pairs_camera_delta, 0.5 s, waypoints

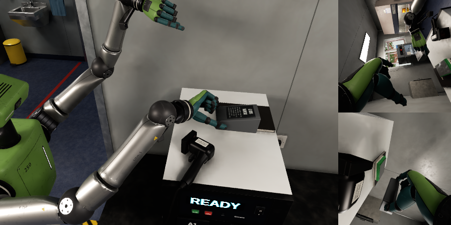R 162 11 823, 92 33 21, 5 -64 77, 50, tips 16 2 125, 16 89 127, 6 45 63, -10 42 56, -22 41 51. L 32 -288 874, 90 36 24, -8 -40 91, 72, tips 15 13 123, 15 -105 124, 6 -43 74, -10 -41 66, -22 -39 60. Camera 1961, 0 -80 -60

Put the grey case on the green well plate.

R: position x=+19 y=-47 z=+105 rotation rx=-0.1 ry=+3.0 rz=+2.0 grip=-15 thumb thumb_x=+0 thumb_y=+37 thumb_z=-4 index index_x=+2 index_y=-31 index_z=-3 middle middle_x=+0 middle_y=+0 middle_z=+0 ring ring_x=+0 ring_y=+0 ring_z=+0 little little_x=+0 little_y=+0 little_z=+0 | L: position x=+0 y=+0 z=+0 grip=-1 thumb thumb_x=+0 thumb_y=+0 thumb_z=+0 index index_x=+0 index_y=+0 index_z=+1 middle middle_x=+0 middle_y=+0 middle_z=+0 little little_x=+0 little_y=+0 little_z=+0
